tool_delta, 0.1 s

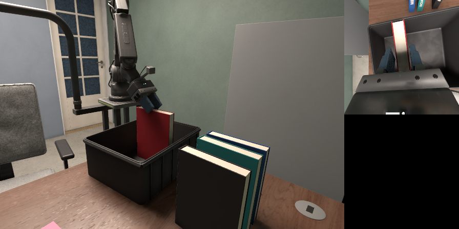R -65 191 721, 59 71 -40, -56 0 -83, 38. Camera 425, 1 29 96, 100 -3 0

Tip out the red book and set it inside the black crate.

R499500500500499500504
